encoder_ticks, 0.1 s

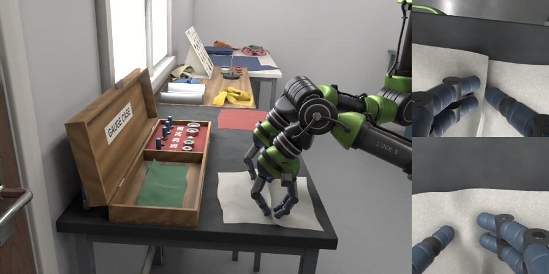R joints -27 -10 115 -18 -70 -153, 432 -80 18, -1 0 -100, -100 -1 1, 23, tips 0 -35 146, 12 5 147, -12 6 147. L joints -25 -10 116 -17 -70 -154, 434 90 18, 0 0 -100, 100 0 0, 5, tips 0 13 146, 12 -9 146, -12 -9 147. Torso joints 678. Base. Camera 556 800 464, 5 -93 -36, -100 -6 3
1744,1940,3362,1847,1248,305,23,0,-35,146,12,5,147,-12,6,147,1765,1933,3367,1857,1256,293,5,0,13,146,12,-9,146,-12,-9,147,678,0,0,2048

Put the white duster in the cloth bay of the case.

1744,1939,3360,1849,1245,305,19,0,-33,146,12,4,146,-12,5,146,1764,1931,3366,1856,1255,294,0,0,6,145,12,-4,147,-12,-4,147,678,0,0,2048
